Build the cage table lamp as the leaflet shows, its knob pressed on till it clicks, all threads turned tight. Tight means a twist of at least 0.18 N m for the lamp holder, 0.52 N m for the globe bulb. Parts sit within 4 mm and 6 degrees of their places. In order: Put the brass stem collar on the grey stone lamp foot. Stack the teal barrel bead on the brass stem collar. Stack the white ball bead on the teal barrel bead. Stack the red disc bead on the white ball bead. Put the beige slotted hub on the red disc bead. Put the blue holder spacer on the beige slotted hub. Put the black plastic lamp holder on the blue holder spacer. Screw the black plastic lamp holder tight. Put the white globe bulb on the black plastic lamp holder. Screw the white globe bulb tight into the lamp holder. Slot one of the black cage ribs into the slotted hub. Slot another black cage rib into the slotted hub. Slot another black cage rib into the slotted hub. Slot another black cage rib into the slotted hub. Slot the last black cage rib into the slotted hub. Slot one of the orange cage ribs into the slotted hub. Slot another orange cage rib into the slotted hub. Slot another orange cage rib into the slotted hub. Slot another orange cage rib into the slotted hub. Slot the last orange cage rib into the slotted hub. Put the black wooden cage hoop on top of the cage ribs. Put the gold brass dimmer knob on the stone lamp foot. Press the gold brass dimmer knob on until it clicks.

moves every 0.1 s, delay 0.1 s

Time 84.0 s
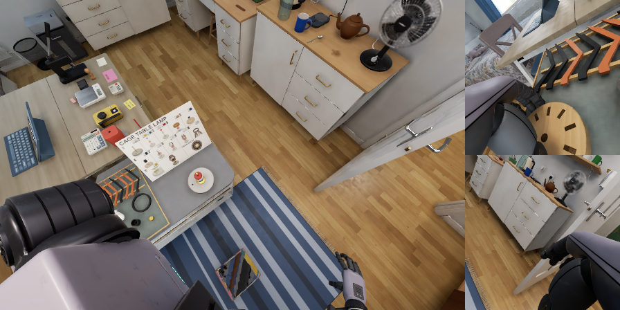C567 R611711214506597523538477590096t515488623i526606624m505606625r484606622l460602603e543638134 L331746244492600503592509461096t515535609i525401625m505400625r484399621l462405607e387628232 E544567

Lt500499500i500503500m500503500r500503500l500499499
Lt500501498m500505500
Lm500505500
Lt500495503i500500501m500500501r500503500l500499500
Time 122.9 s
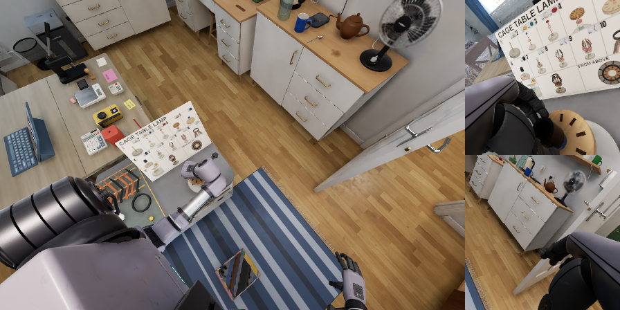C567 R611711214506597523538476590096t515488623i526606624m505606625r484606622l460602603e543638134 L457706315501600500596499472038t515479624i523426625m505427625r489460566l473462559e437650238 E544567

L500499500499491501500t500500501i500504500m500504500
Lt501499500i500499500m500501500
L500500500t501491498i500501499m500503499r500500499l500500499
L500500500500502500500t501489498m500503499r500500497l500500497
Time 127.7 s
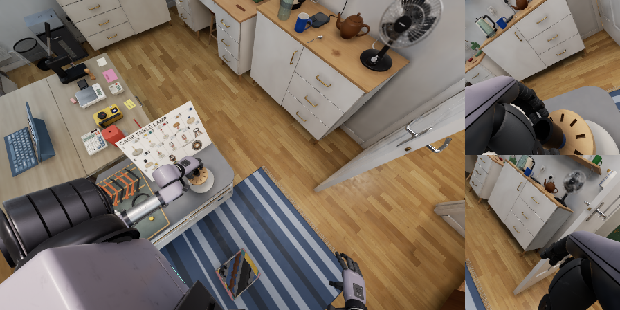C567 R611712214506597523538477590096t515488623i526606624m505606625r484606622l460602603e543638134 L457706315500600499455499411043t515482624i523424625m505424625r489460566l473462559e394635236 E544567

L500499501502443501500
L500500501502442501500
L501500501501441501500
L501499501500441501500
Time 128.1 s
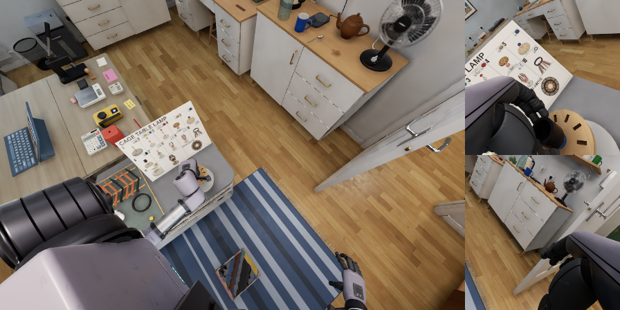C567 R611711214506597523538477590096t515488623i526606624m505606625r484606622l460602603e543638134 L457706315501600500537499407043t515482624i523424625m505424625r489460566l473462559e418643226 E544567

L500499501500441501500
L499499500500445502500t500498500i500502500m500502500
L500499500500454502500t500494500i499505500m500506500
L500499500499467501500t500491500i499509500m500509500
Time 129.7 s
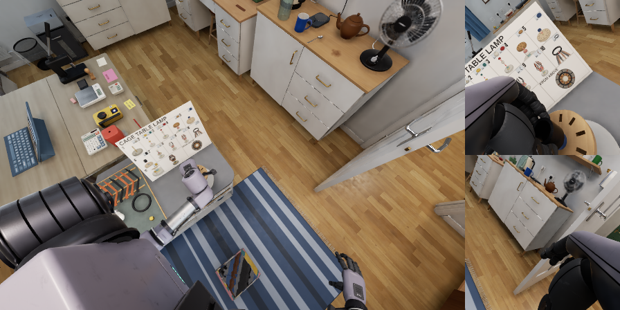C567 R611711214506597523538477590096t515488623i526606624m505606625r484606622l460602603e543638134 L457706316499600499543500410029t515476624i522432625m505433625r489460559l473462554e425646227 E544567

L501500500500558499500r500499498l500499498
L501500500500557499500
L500500499500559499500
L500500499500558498500t502484496r500499499l500499499
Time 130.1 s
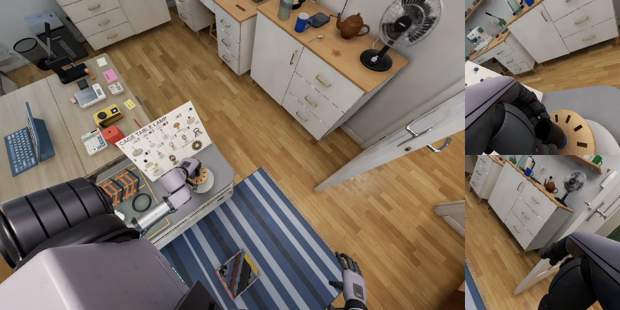C567 R611712214505597523538477590096t515488623i526606624m505606625r484606622l460602603e543638134 L458706316498600500461499408029t515476624i522432625m505433625r488459557l473461552e403638230 E544567

L500500499499558498500
L500500499499556499500
L500500499499556500500
L500500499498557500500
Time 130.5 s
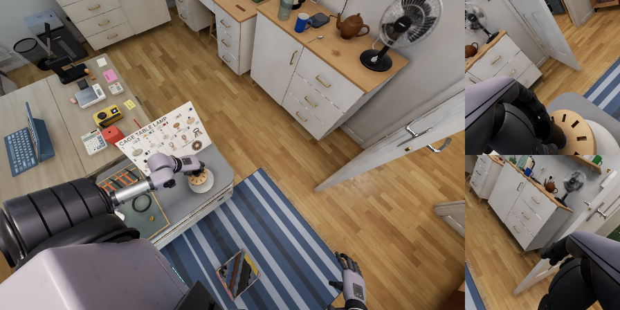C567 R611712214506597523538477590096t515488623i526606624m505606625r484606622l460602603e543638134 L457706315499600501405499468029t515476624i522432625m505433625r488458556l472460552e383628253 E544567

L500500498498557500500
L500500498498558499500
L500500498498558500500
L499500498498558500500
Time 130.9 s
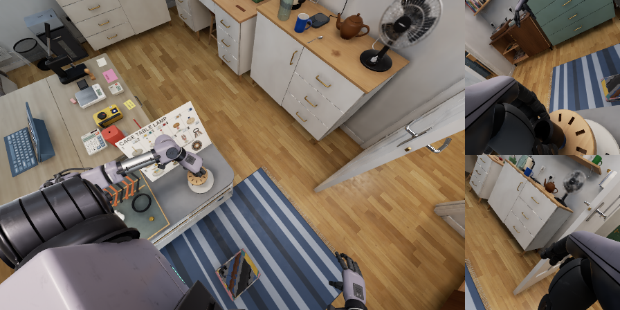C567 R611712214506597523538477590096t515488623i526606624m505606625r484606622l460602603e543638134 L457706315500600501414499550029t515476624i522432625m505433625r488458556l472460552e384626275 E544567

L499500499498555500500t501489498i500505499m500505499
L499499499499546501500t500497500i500501500m500501500
L499499499499535502500t500501500i500499500m500499500
L499500499499518502500i500499500
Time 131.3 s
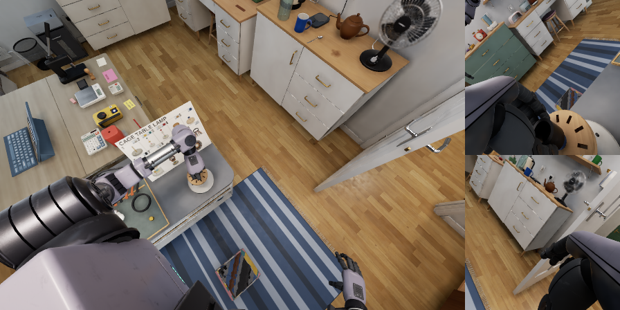C567 R611711214506597523538477590096t515488623i526606624m505606625r484606622l460602603e542638134 L457706315501600501470500595031t515478625i522432625m505433626r488458556l472460552e403638279 E544567

Li500498500m500499500
Lt500500499m500498500
Lt500503500i500496500m500496500
Lt501505500i501495500m500493500r500501504l500501503
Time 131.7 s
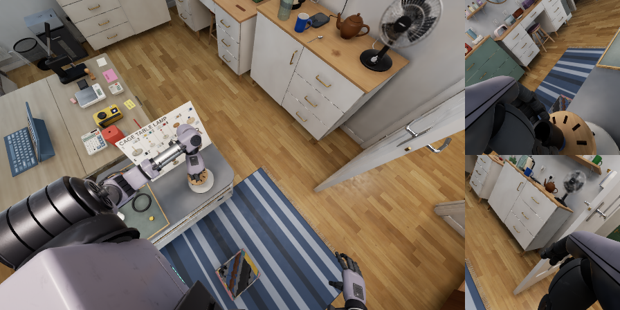C567 R611711214506597523538477590096t515488623i526606624m505606625r484606622l460602603e543638134 L457706315500600500479500598034t514479624i523430625m505431626r488458556l472460552e409641278 E544567

L500500500500495500500r500502506l500502505
L500500500500482500500t500502500r500502506l501502505
L500500500500467500500t500499500i500499500r500501505l500501504
L499500500501453500500t500499500r500500504l500500503
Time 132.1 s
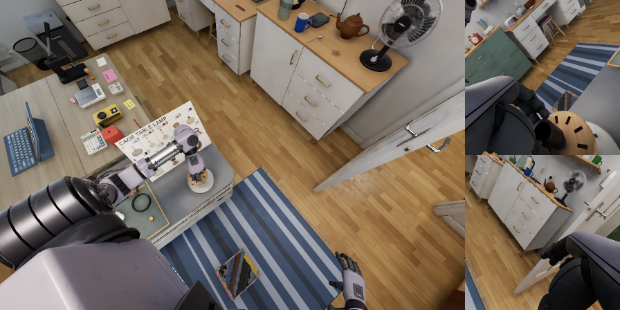C567 R611711214506597523538477590096t515488623i526606624m505606625r484606622l460602603e543638134 L457706315499600500462500593044t515483624i523425625m505424626r489460562l473462557e406640278 E544567

L500500500501445500500
L500499500500443499500
L501499500500442498500r500500501l500500501
L501500500501442498500
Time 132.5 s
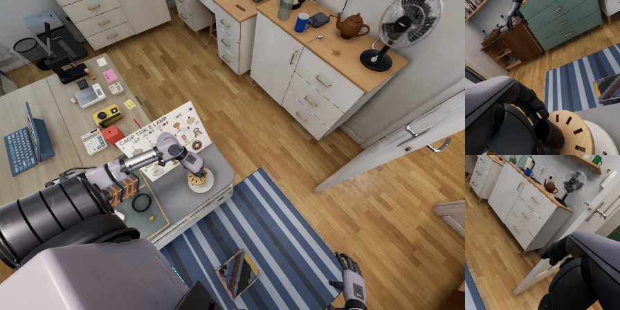C567 R611711214505597523538477590096t515488623i526606624m505606625r484606622l460602603e543638134 L457706315498600500408498539043t515482624i523425626m505424626r489460565l473462559e386627276 E544567

L501500499501442499500
L501499499501443499500
L501499500502443499500
L501499500502444500500
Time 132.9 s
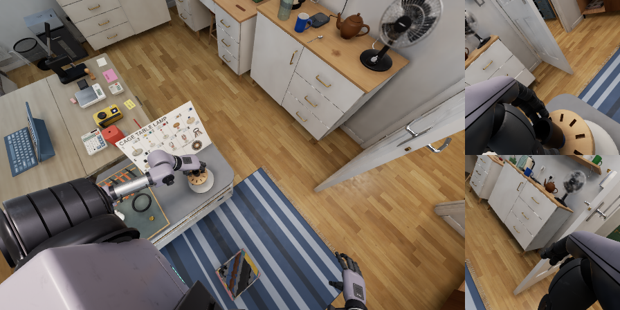C567 R611711214506597523538477590096t515488623i526606624m505606625r484606622l460602603e543638134 L457706315499600498410499457043t515482624i523425626m505424626r489460566l473462560e381626257 E544567

L501500499502442500500
L501500500502441500500
L501500500501442501500
L501500501501442501500
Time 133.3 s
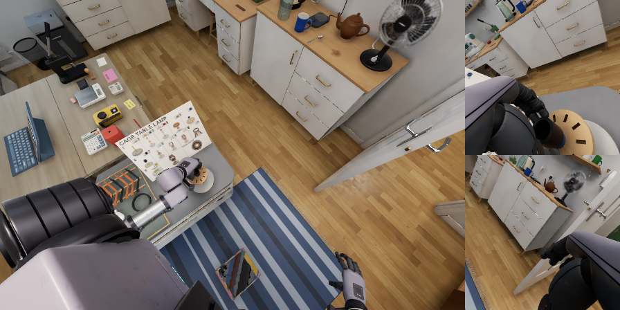C567 R611711214506597523538477590096t515488623i526606624m505606625r484606622l460602603e543638134 L457706315501600499473499404043t515482624i523425626m505424626r489460566l473462560e399637232 E544567

L501500501501441501500
L500499501501442501500
L500499501501443501500
L500499500500443502500
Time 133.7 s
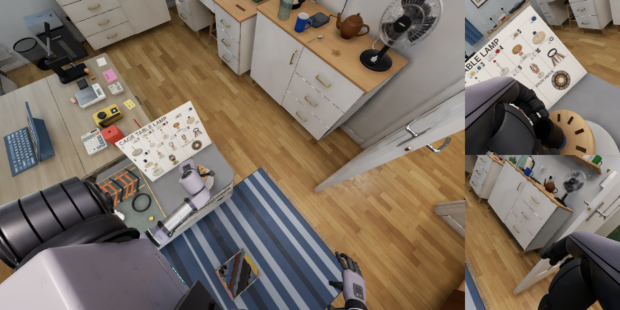C567 R611711214506597523538477590096t515488623i526606624m505606625r484606622l460602603e543638134 L457706316501600500556499417043t515482624i523425626m505424626r489460566l473462560e423645227 E544567

L500499500499445502500t500498500i500503500m500503500
L501499500500452501500t500494500i499505500m500506500
L500499501500466501500t500491500i499505500
L499500500499482501500t500496500i499505500m500506500
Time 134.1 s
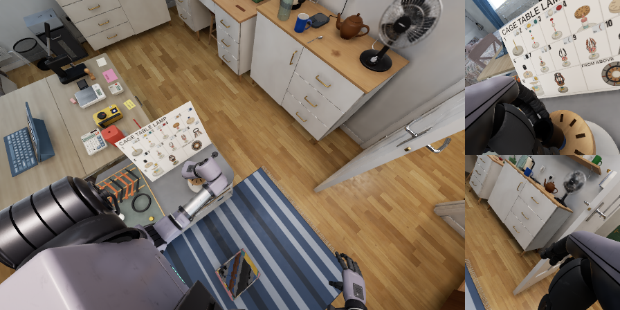C567 R611711214506597523538476590096t515488623i526606624m505606625r484606622l460602603e543638134 L457706315501600501597499475036t515479624i523428626m505428626r489460566l473462560e438651239 E544567

Lt500501500i499506500m500505500
Lt501497499i500502499m500502499
Lt501489498i500503499m500503498r500500498l500500498
L501500500500504500500t502482496i500504498m500505497r500500497
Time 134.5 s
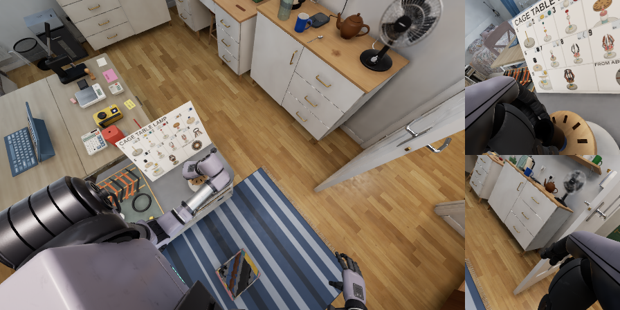C567 R611712214506597523538477590096t515488623i526606624m505606625r484606622l460602603e543638134 L457706316500600500599500485032t515478624i522432625m505432625r489460566l473462560e439651243 E544567

L500500500500516500500i500506499l500500497
L499500500500531500500i499508498m500507498r500500497
L500500500500545500500r500500497l500500498
L500500501500554500500l500500498
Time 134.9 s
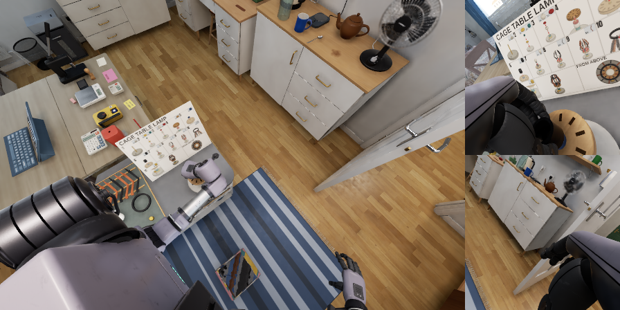C567 R611711214506597523538477590096t515488623i526606624m505606625r484606622l460602603e543638134 L457706315500600499589500455029t515476624i522431625m505432625r489460562l473462556e437650238 E544567

L500500500501558500500t501485496r500500497l500500498
L500499500501559499500
L500499500500558499500r500499497l500499498
L501500500500558499500
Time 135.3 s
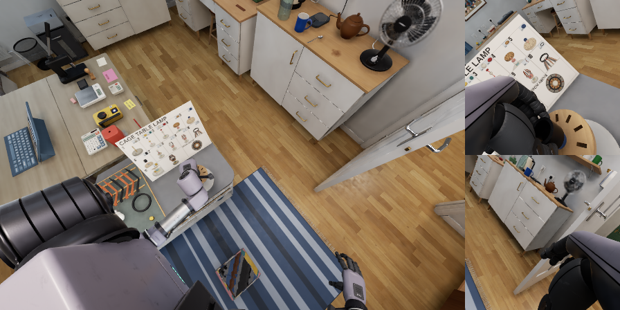C567 R611711214505597523538477590096t515488623i526606624m505606625r484606622l460602603e543638134 L457706315499600499525499403029t515475624i522431625m505432625r489460559l473462554e421645226 E544567

L501500500500557498500
L501499500500557498500t501485497r500499498l500499498
L501499500500558499500
L501500499500557499500
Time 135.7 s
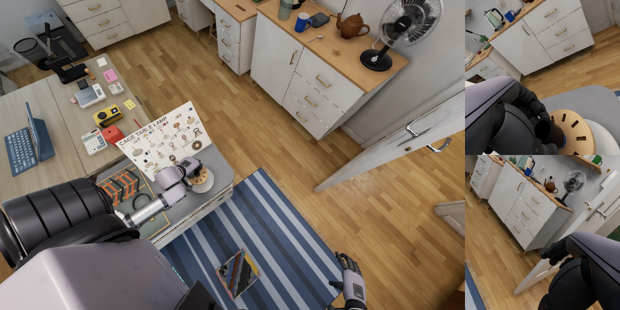C567 R611712214505597523538477590096t515488623i526606624m505606625r484606622l460602603e543638134 L457706315499600500443499418029t515476624i522431625m505432625r488458556l472461552e397636234 E544567

L501500499499556499500
L500500499499555499500
L500500499498556499500
L500500499498558499500
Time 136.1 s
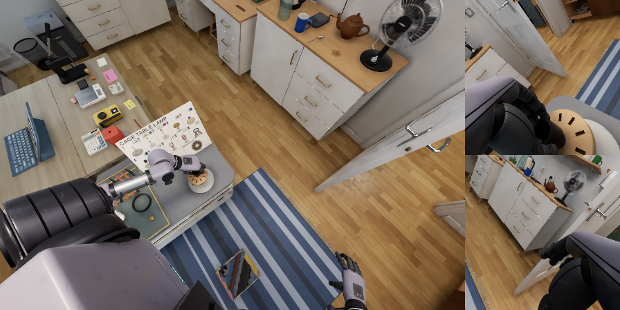C567 R611712214506597523538477590096t515488623i526606624m505606625r484606622l460602603e543638134 L457706315499600501401499486029t514476624i522431625m505432625r488458556l472461551e381626259 E544567

L500500499498558499500
L500499498498559500500
L500500498498558500500
L500500499498556500500t501489498i500505499m500505499r500499500l500499500
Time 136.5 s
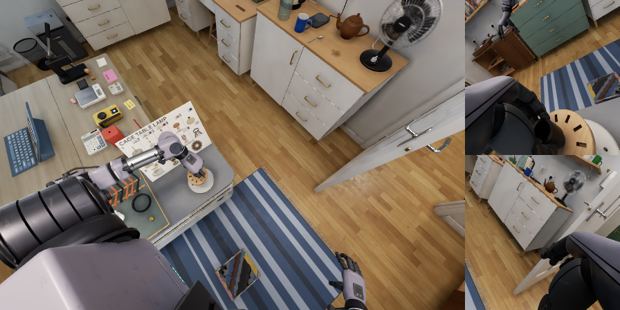C567 R611712214506597523538477590096t515488623i526606624m505606625r484606622l460602603e543638134 L457706315500600501424499565029t514476624i522432625m505432625r488458556l472461551e388628277 E544567

L500499499499549501500t501497500i500501500m500501500r500499500l500499500
L500499498499536501500t501500500i500499500m500499500r500501500l500501500
L500500499499519501500t500500499r500501500l500501500
L500500499499507501500i500498500m500498500
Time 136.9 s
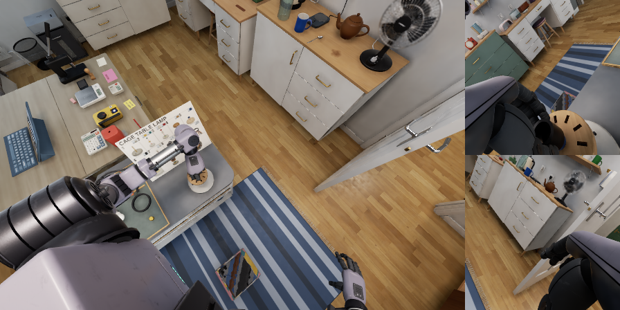C567 R611711214506597523538477590096t515488623i526606624m505606625r484606622l460602603e543638134 L457706315501600500477500597032t515478625i522431625m505432625r488458556l472461551e407640278 E544567

Lt499500500m500498500
Lt500502500i500496500m500496500
Lt500504500i500495500m500494500r500501503l500501503
L500500500500496500500t500504500r500501505l500501505
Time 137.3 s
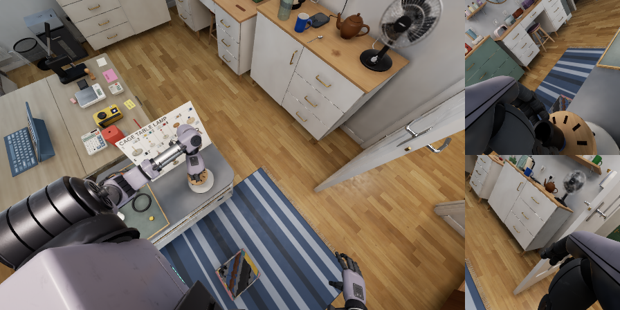C567 R611711214506597523538477590096t515488623i526606624m505606625r484606622l460602603e543638134 L457706315500600500480500598037t515480624i523428625m505428625r488458556l472461551e409641278 E544567

L500500500500483500500t500502500r500501505
L500500500500469500500r500501506l500501505
L499500500500455500500r500501505
L500500500500446500500r500500504
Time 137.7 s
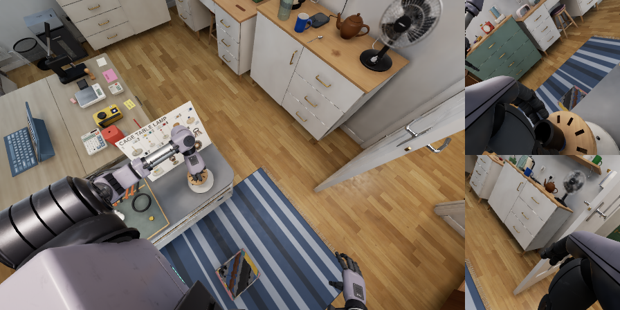C567 R611711214506597523538477590096t515488623i526606624m505606625r484606622l460602603e543638134 L458706315499600500449500586043t515483624i523425625m505424625r489460563l473462558e402638278 E544567

L500499500500443499500l500500501
L500499500501442499500r500500501
L500500500501442499500
L501500499501442499500
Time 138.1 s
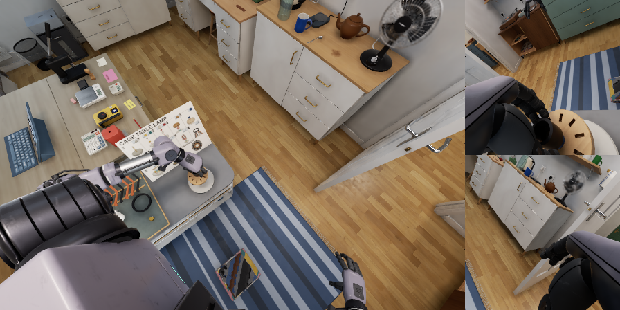C567 R611711214505597523538477590096t515488623i526606624m505606625r484606622l460602603e543638134 L457706315498600500402498519043t515483624i523425625m505424625r489460566l473463559e383625274 E544567

L501500499501444499500
L501499500502444499500
L501499500502444500500
L501500500502443500500
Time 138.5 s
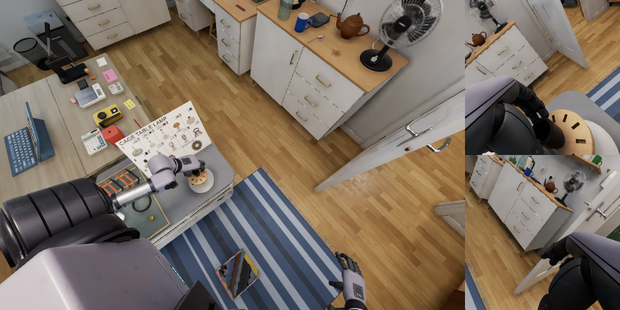C567 R611711214506597523538477590096t515488623i526606624m505606625r484606622l460602603e543638134 L457706315499600498420499440043t515483624i523425625m505424625r489460566l473463559e384629250 E544567

L502500500502443500500
L501500500501441501500
L501500501501441501500
L500500501501442501500
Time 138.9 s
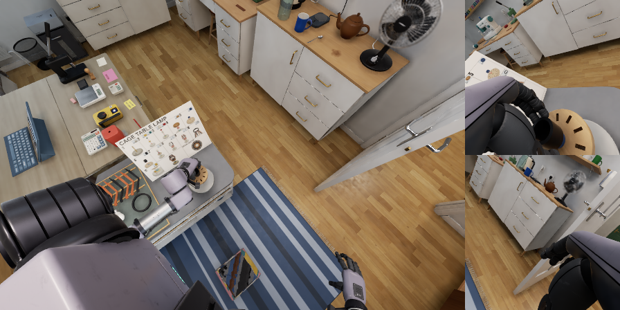C567 R611711214506597523538477590096t515488623i526606624m505606625r484606622l460602603e543638134 L457706315501600498492498400043t515483624i523425625m505424625r489460566l473463559e405639229 E544567

L500499501501442501500
L500499500501442502500
L501500500500442502500
L500500500500444501500t500498500i500501500m500502500
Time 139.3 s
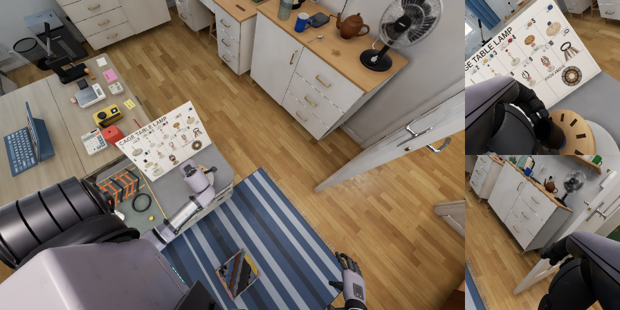C567 R611711214506597523538477590096t515488623i526606624m505606625r484606622l460602603e543638134 L457706315501600500570499429043t515483624i523425625m505424625r489460566l473463559e427647228 E544567

L500499501500452501500t500494500i500505500m500506500
L500498501499464502500t500491500i499508500m500509500
L500499500499480502500t500495500i500504500m500505500
Lt500501500i500504500m500505500
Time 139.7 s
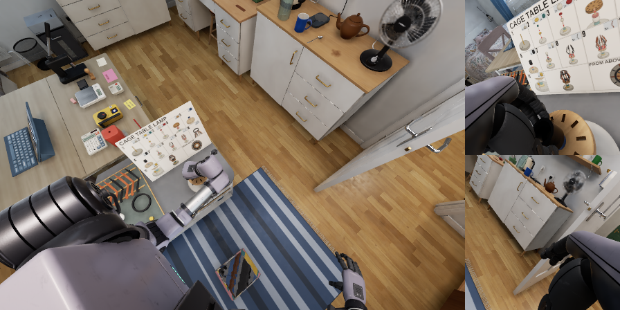C567 R611711214506597523538476590096t515488623i526606624m505606625r484606622l460602603e543638134 L457706316500600500599500483032t514477624i523430625m505431625r489460566l473463559e439651241 E544567

Lt501497499i500501500m500502499
Lt502490498i500504499m500504498r500499498l500500499
L500500500500503500500t502483496i500506498m500506497r500500497l500500497
L500500500500515499500t502483496
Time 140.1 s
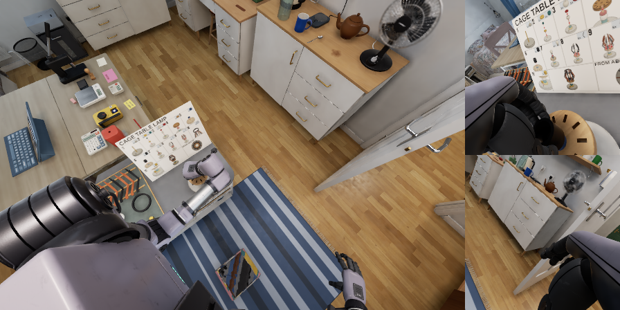C567 R611711214506597523538477590096t515488623i526606624m505606625r484606622l460602603e543638134 L457706315499600500599501485030t515477624i522431625m505432625r489460565l473463559e440651243 E544567

L500500500500530499500i499507499m500507498r500500497
L500500501500544500500t501485497r500500497l500500498
L500500501500553500500l500500498
L500500501501556499500r500500497l500500498
